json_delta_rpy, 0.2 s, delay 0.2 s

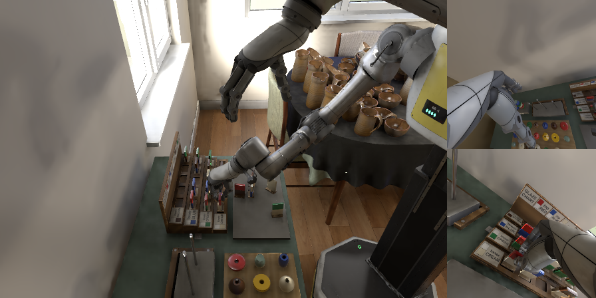R 644 -325 83, 3 -2 -100, 89 -45 4, 0, tips 17 40 134, 17 59 136, 7 49 68, -11 47 60. L 648 -89 599, 0 0 -100, -100 0 0, 104, tips 9 10 133, 25 -112 135, 6 -113 135, -11 -113 131. Base. Camera 898 336 888, -30 -71 -64, -91 41 -3

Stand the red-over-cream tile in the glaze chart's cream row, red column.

{"right": {"position": {"x": 0.1, "y": 0.1, "z": -4.9}, "thumb": {"thumb_x": -0.4, "thumb_y": -5.9, "thumb_z": 2.1}, "index": {"index_x": -0.9, "index_y": 6.4, "index_z": 2.5}}}
